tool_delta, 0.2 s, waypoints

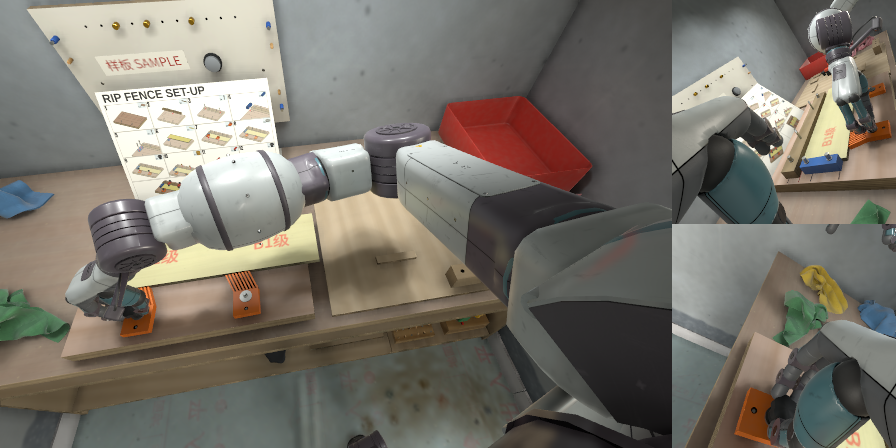R -408 568 209, 1 100 -1, -100 1 -1, 21, tips 21 37 153, 34 79 154, 9 79 154. L -710 413 186, 26 94 23, -71 35 -62, 119, tips 21 14 152, 30 -130 154, 6 -130 154. Base. Head -27 54. Camera 654, 0 81 59, 100 0 0

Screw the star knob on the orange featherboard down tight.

R500501500500499547485t502522493i498488496m500490496 L500500500i500500500m500500500 B500500500 E500500
